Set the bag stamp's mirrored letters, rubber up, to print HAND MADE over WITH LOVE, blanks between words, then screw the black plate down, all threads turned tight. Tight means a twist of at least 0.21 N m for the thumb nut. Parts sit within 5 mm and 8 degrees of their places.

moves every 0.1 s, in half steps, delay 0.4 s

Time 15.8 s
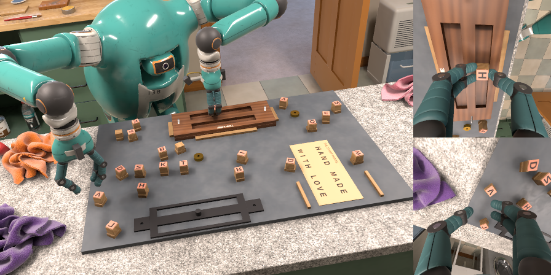C536 R415659428500600500579500562031t500475646i512523647m488523647e361602481 L490671523498600506488494599017t500518646i512483646m488484646e542610572

hold
Lt500495498i500504499m500503499
Lt500500499i500501500m500501500
R500500500500498500500 L500500500500498500500t500502500i500498500m500499500
R501500502 L500496500t500503500i500497500m500497500
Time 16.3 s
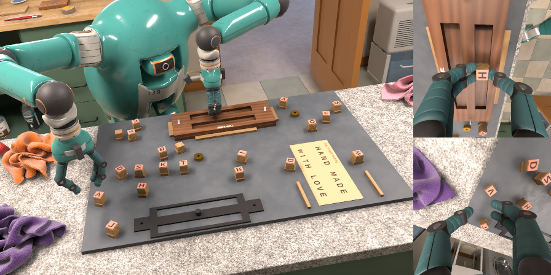C536 R415658428500600500579500562031t500475646i512523647m488523647e361602481 L490672524498600501488499599018t500518646i512483647m488483646e544610575

R509500506500496500500 L500486500t500503500i500496500m500496500
R522500513500490500500 L504470499t500505500i500495500m500495500
R551500532500474500500 L520444493499498498500
R577500550500460500500e531490492 L541428482499494498500t500502500m500497500
R594500560500452500500e544486489 L572444469500486500500
R599498563500450500500e555488487 L596472459500482500500
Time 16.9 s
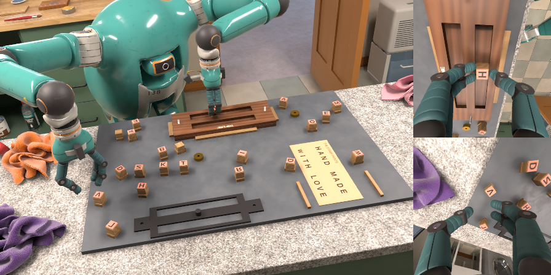C536 R416658429500600500578500563031t500475646i512523647m488523647e361602481 L490671524498600501487499599024t500521646i512481647m488481647e544609575

R601500562501448502500 L609492452500480497500
R601500562500448500500 L610498451500480497500
R600502565502448499500 L610500451499478498500
R599502563502448499500e575496494 L605500454499480498500
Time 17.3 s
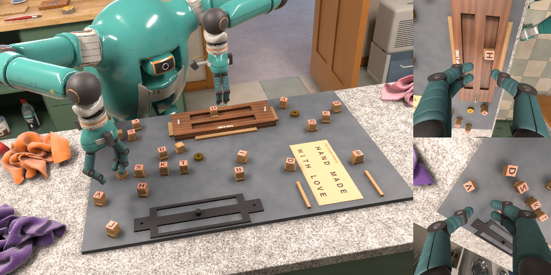C536 R433658440500600500554500584031t500475646i512523647m488523647e370600478 L502658518499600501480499598031t500525646i512477647m488477647e546604579

R590516555500454500500e575498497 L589500462498484497500
R573532545500462500500e562510496 L566502471498488497500
R546536528502476499500e539516496 L537506483499492498500
R520534513502490499500e518512497 L514514492
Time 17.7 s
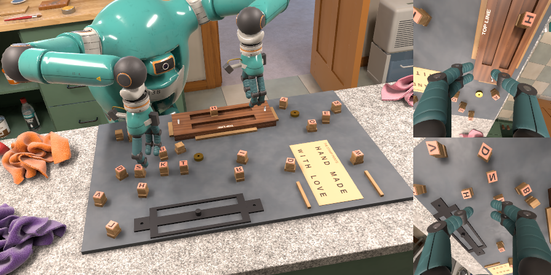C536 R455659454500600500518500598031t500475646i512523647m488523647e386600476 L525657508499600501465499594031t500525646i512477647m488477647e546607578

R505518504 L502510499
R501506502
L500502500
hold
